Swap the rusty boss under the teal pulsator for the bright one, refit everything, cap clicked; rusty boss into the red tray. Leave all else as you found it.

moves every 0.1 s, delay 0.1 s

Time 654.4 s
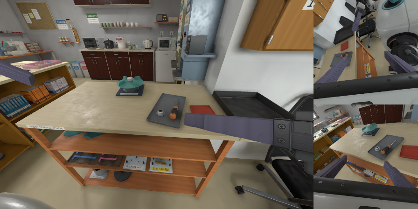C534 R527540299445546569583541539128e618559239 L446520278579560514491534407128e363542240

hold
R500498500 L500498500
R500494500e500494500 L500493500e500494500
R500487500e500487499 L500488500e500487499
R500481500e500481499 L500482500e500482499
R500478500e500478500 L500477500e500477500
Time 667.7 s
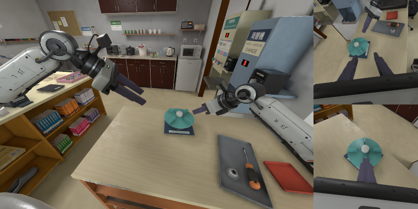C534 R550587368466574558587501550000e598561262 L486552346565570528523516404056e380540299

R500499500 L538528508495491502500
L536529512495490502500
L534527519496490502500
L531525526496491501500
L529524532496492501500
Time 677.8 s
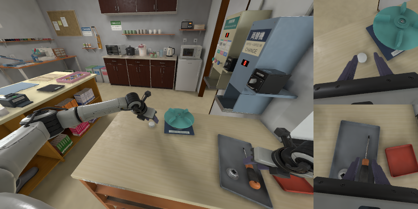C534 R606622315518590539591500459043e622569219 L492614381531584544588492454056e405559316

R500512500 L521466467487497489500
R500507500500500500460 L521466466487497488500
R499503500500500500460 L522465466487497488500
R499501500500500500460 L522466467487498489500
L521468469488498490500
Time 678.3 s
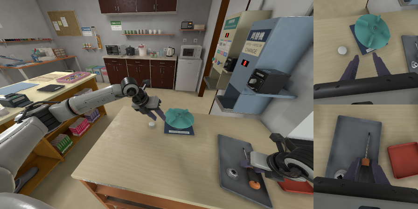C534 R606628315518590539591500459043e621571218 L504595363546584527586464465048e405555317

R500500499500500500473 L518472473490498491500
L513480480493499493500
L508487488495499496500
L504494494497499498500
L501498499499500499500
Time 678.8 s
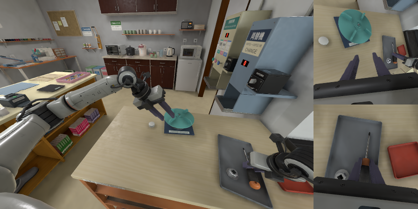C534 R606628315518590539591500459026e621571218 L512582350558580515581447475048e406553318

hold
hold
hold
hold
R500496500 L503497496499500499500
R500490500 L506492491497499497500
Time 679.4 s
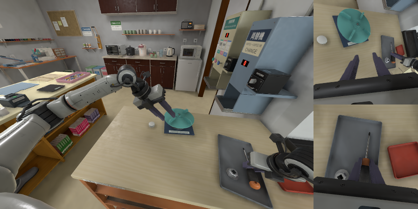C534 R606628315518590539591500459026e621571218 L512581350558580514580446476048e406553318

R500481501 L510483484494499495500
R500474500 L514476478492498493500
R499469501500501500500 L518471473490498491500
R497467501500503501500 L519468470489498490500
R491467502499505503500 L518469472490497490500
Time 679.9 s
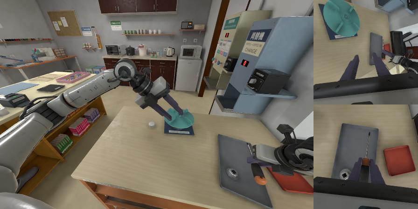C534 R606615315518590539591500458026e622567220 L520569338568573505573433487048e408553319

R485468503497508504500 L516473476491498491500
R480473505496511505500 L511481483493499494500
R477477506495514507500 L506489490495499496500
R475483505495515508500 L503494495
R474487505495514507500e490488528
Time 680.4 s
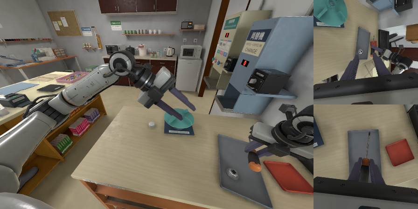C534 R596600317515594529580506440026e619564233 L526558328576565499565424499048e410552320

R475488506496514507500e493479525
R475488506496515508500e493477523
R474489505495515508500e493478520
R474489505495514508500e491478520
R474488506496514508500e491478518
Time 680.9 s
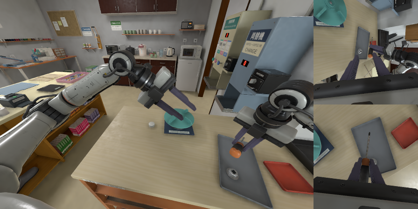C534 R581593320508598517559509420026e614554247 L526558328576565499565424499048e410552320

R474488506496515508500e492476515
R474488506496515507500e491476514
R474488506496514507500e489477515
R473488506495514508500e487485515 Le499498500
R474488506495515508500e487488514
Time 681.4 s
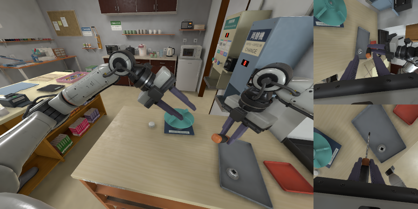C534 R567587323498600507533508406026e609541257 L526558328576565499565424499048e410552320

R474487506496515508500e488486512 Le497496499
R474488506496514508500e487489512
R475489507496513507500
R478490506497512506500
R484492504498509505500
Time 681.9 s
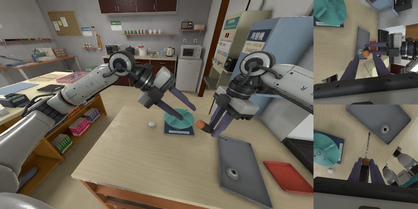C534 R553581327484599501505502400026e601536264 L526558328576565499565424499048e410551320

R490495502499505503500
R496498501499502501500
hold
R500500500
hold
L501501500
L503503500
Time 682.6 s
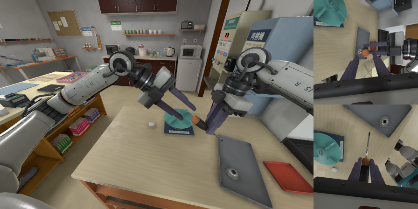C534 R549579328481598500498500400026e598535266 L526558328576565499565424499048e410551320

L507506500
L513511499
L518515499
L519517500
L519517500
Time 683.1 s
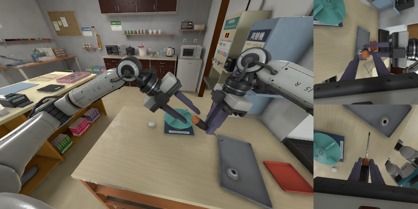C534 R549579328481598500498500400026e598535266 L532563328576565498565424499048e414553321

L519516499
L518514499
L513511500
L508507500
L504504500
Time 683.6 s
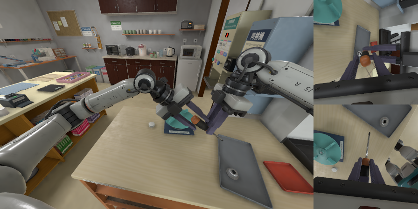C534 R549579328481598500498500400026e598535266 L541571328576565498565424499048e421557323

hold
hold
L499499500500500499460
L499499500500500499460
L500500500500500500460
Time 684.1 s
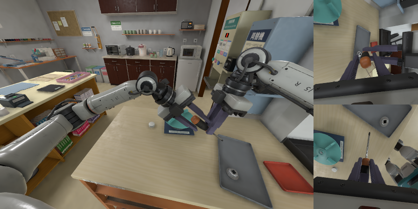C534 R549579328481598500498500400026e598535266 L542572328577564498564423499048e422558323

hold
L500500500500500500460
L500500500500500500490
L500500500500500500490
L500500500500500500490
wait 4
B500500497
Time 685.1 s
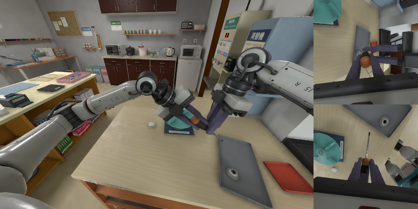C534 R549579328481598500498500400026e598535266 L542572328577564498564423499028e422558323

B500500488
B500500476
B500500463
R501500499 L502500499 B500500452
B500500443
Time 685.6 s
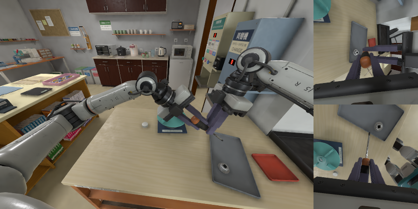C534 R549579328481598500498500400026e597535268 L542572328577564498564423499028e420558321

R501499499 B500500435
B500500430
B500500427
R500500500 L500500500 B500500426
B500500427
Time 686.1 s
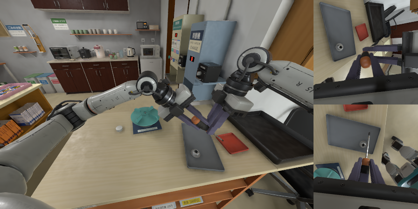C534 R549579327481598500498500400026e597535268 L543572327577564498564423499028e419558321

B500500430
B500500436
B500500444
B500500454
B500500465
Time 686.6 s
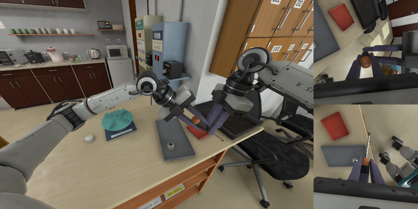C534 R549579327481598500498500400026e598535267 L543572327577564498564423499028e420558322

R499499500 B500500478
L499500501 B500500490
R498500501 L498500501
hold
hold
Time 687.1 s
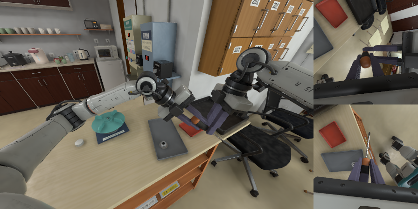C534 R549579328481598500498500400026e599535266 L542572328577564498564423499028e422558323

hold
R500500500500500500526
hold
hold
hold
hold
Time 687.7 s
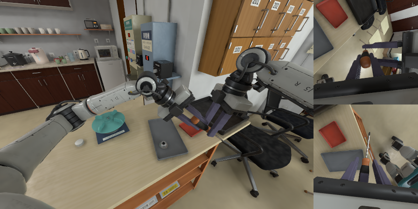C534 R549579328481598500498500400052e598535266 L542572328577564498564423499028e422558323

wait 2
R501496500
R502490500
R503481500
R504474500500499500514e498478499
R503474500501497499500e497477499
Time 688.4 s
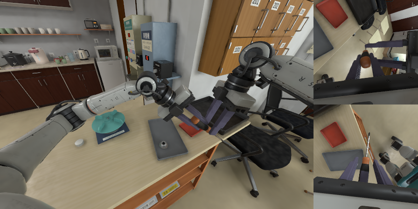C534 R550574328481598500498500400052e598533266 L542572328577564498564423499028e422558323

R501478502503494498500e495483501 L499500500
R496488503504490497500e493491504 L495499502500500501500
R492496505505486496500e493494504 L488497505501501502500
R490502505505484495500 L477496510503502504500
R489503506506484495500 L465494514504504507500
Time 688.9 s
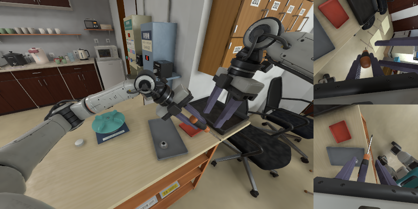C534 R549565329485599503514505401066e595525266 L540572329576565498565424498028e420557323

R488503506506484496500 L457492517504504508500
R489503506506483495500 L454492519504505509500
R489503506506483495500 L452493520504505510500
R489503507507484495500 L452493520504505510500
R488504506507484496500 L453493520505505510500
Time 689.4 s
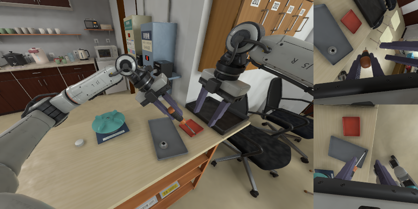C534 R543567332492599511545513412066e592524269 L517568338564577498576436487028e409550320

R488503506506483496500 L452493521505505510500
R489503506506483495500 L452493521504506510500
R488503506506484495500 L452494521503506510500
R488503506506484495500 L451494521504506510500
R488503506506483496500 L451495521504506510500
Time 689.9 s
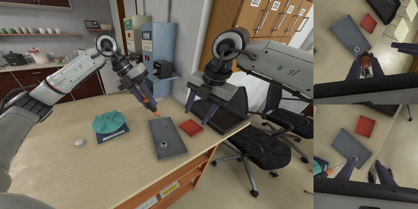C534 R536569336497598521572517432066e589524270 L490564350549587498584452474028e402544317

R488503506506483496500 L452496521503506510500
R488503506506484495500e499501500 L452496521503506511500e496487498
R488503506506484495500e497502502 L452497521503506511500e494481495
R487502507506483495500 L452497522503506510500e492476494
R487503507506483495500 L452497522503507510500e494477494
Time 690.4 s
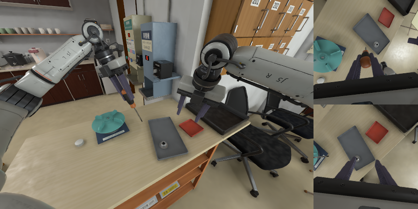C534 R530571339497595531591516461066e587525271 L463562361531595499587471461028e398536315

R487503506506484496500 L452497521502507510500e498480496
R488503505506484496500 L452498521502507511500e500482496
R488502506506483495500 L452498522502507511500e504483500
R487503506506483495500 L454499521502506511500e505485500
R486503506506484496500 L458500520502506510500e506488501
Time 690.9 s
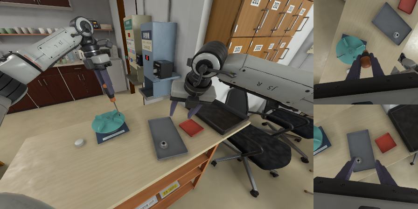C534 R522572343494591541599509494066e586526272 L436560373512599499585489448028e397525313

R487503505506485496500 L468500515501505507500
R489502505506486496500 L480500510501505505500
R492502504504489497500 L491500506501518503500
R495501502502492498500 L498499502501536501500
R497500501 L500500500501546500500
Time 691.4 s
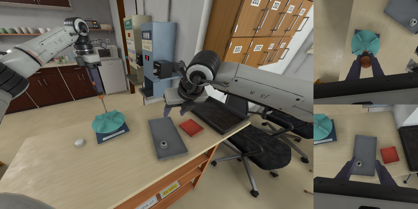C534 R516573346489587547598500521066e585527273 L420560380500600500575499434028e400522314

R499500500501499500500 L500500500500549500500
L501500500500548500500
L501500500500548500500
L500500500500549500500
L500499500500548500500
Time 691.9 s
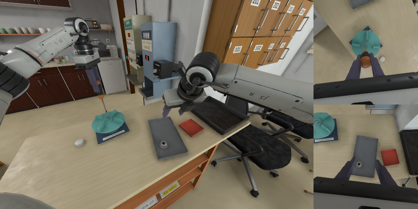C534 R515573346488587548597499525066e585528273 L420560380500600500494500400028e400522314

L501499500500548500500
L501500500500548500500
L500500500500548500500
L499500500500549500500
L500500500500549500500
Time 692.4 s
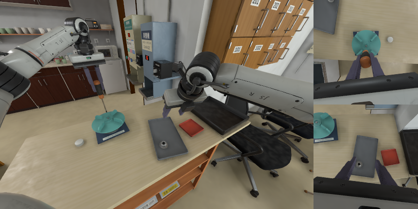C534 R515573346488587548597500525066e585528273 L421560380500600500417500444028e400522314

L500500500500547500500e499497498
L500501500500532501500
R500500500 L500503499
L500508500500502500500
L500512500
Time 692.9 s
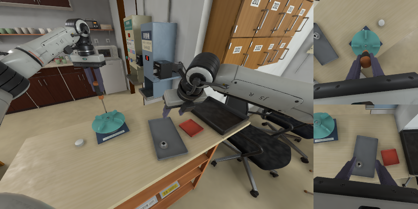C534 R515574346488587548597500525066e586528273 L420561380499600500400499507028e400522314

L500514500
L500514500
L500511500
L500507500
L500503500
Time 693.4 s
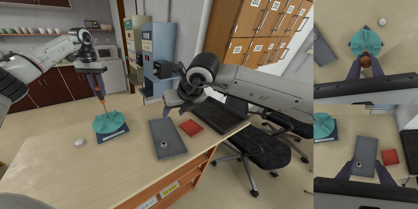C534 R515574346488587548597500525066e586528273 L421568380500600499400500507028e398525313

L500501500
hold
hold
L499502500
L499505500
L499506500
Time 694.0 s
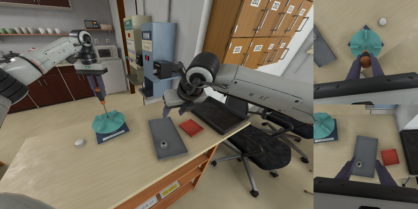C534 R515574346488587548597500525066e585528273 L420570380500600499400500507028e397526313

L500505500
L500505500
L500505500501497500500
L500506500500478500500
L499506501500458499500
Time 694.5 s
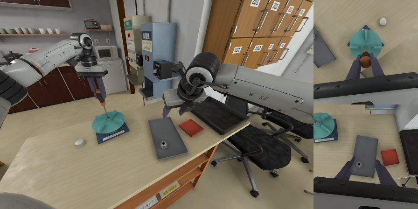C534 R515574346488587548597500525066e585528273 L420572380500600500400500505028e396527313

L500506501500449499500
L500506501500447499500
L500505500500447500500
L500505501500448499500
L500505501500448499500e498498498
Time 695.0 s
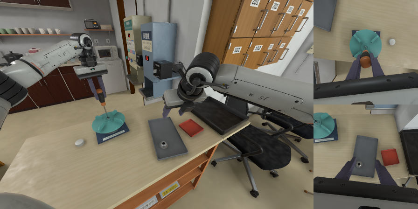C534 R515574346488587548597500525066e585528273 L420572380499600500434500424028e396527313

L500505501500447499500e497499497
L500505501500447500500
L500505501500447500500
L500505501500447499500
L500505500500447499500
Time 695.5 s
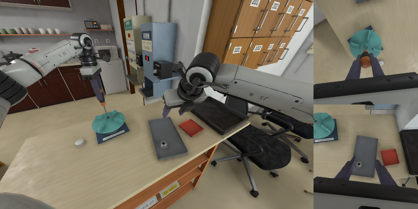C534 R515573346488587548597500525066e585528273 L420572380499600500528500404028e396527313

L500505501500447499500
L500505501500447500500
L501505501500447500500
L500505501500448500500
L500505501500448499500e497499497
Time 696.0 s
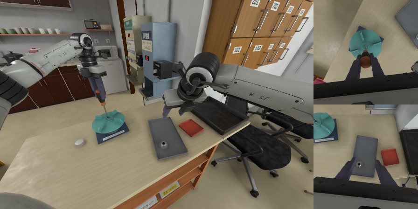C534 R515574346488587548597500525066e585528273 L420572380499600500596500472028e396527313

L500505501500447499500
L500505501500447500500
L500505501500447500500
L500505501500447500500
L500505501500447500500
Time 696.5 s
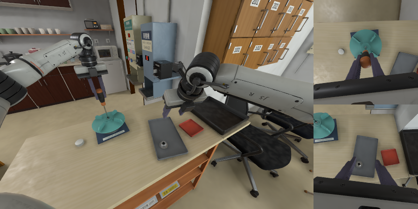C534 R515573346488587548597500525066e585528273 L420572380500600500576500565028e396527313

L500505501500447500500
L499505501500451499500
L499505501500470499500
L500505501500489500500
hold
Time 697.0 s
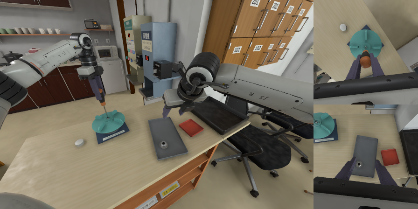C534 R515573346488587548597500525066e585528273 L420572380500600500501500600028e396527313

hold
L500500501500503499500
L500496501500510499500
L500495501500527500500
L501497500501543500500
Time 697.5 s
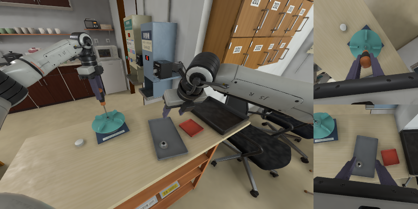C534 R515574346488587548597500525066e586528273 L420571380500600499506500600028e397527313

L501499499501550500500e498497499
L500500500500551500500
L500500500500551500500
L500500499500551500500
L499500499500551500500
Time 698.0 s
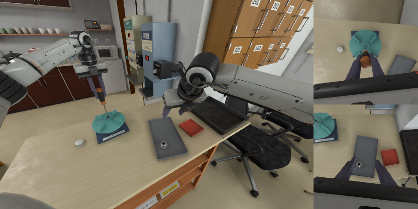C534 R515574346488587548597500525066e585528273 L421571380500600500582500557028e396526313

L499500500500552500500
L500500500500552500500
L500499500500551500500
L500499500500551500500
L500500500500552500500
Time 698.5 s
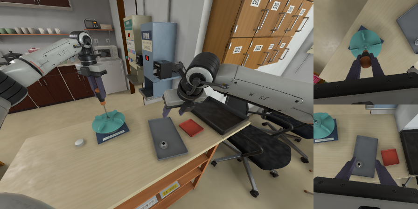C534 R515574346488587548597500525066e586528273 L420570380500600500593500463028e396527313

L500500500500552500500e499497498
L500500500500551500500
L500499500500551500500
L499500500500552500500
L499500500500552500500
